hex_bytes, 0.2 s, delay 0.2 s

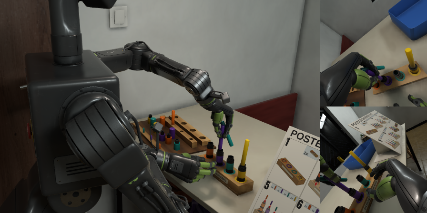R 161 560 961, 76 28 59, 61 1 -79, 32, tips 15 23 124, 23 70 126, 6 71 126, -10 40 66, -21 39 60. L 213 491 1032, 2 100 -2, -81 0 -59, 1, tips 14 -42 123, 23 -52 124, 5 -65 125, -10 -43 56, -22 -42 51. Base. Camera 1405, 1 36 93, 100 -2 0

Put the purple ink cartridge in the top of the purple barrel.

800800800800800800A9D800800800800800800800800800800800800800800800800803824800800800FFF800800800800800800800800800800800800800800800800800800
